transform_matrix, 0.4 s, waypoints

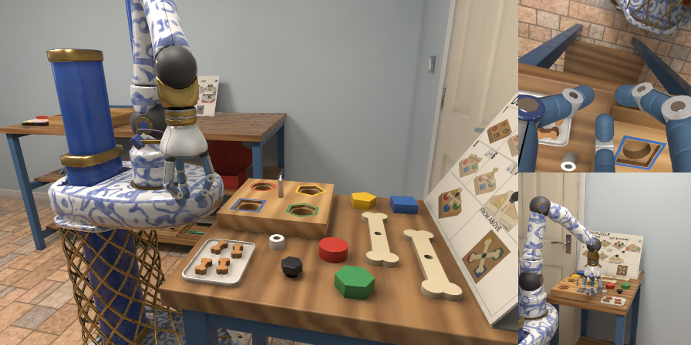R 287 -219 83, 0 0 -100, 22 98 0, 23, tips 0 -19 146, 17 10 146, -17 10 146. Base. Camera 628 -774 336, -30 90 -31, 95 31 -2
matrix: -0.975 0.222 -0.004 0.287 0.222 0.975 0.004 -0.219 0.004 0.003 -1.000 0.083; gripper: 0.023; thumb: 0.000 -0.019 0.146; index: 0.017 0.010 0.146; middle: -0.017 0.010 0.146
base: 0.000 0.000 0.000

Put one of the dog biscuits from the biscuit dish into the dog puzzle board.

matrix: -0.975 0.222 -0.003 0.287 0.222 0.975 0.003 -0.219 0.004 0.003 -1.000 0.083; index: 0.016 0.009 0.146; middle: -0.016 0.009 0.146
base: 0.007 -0.006 0.004
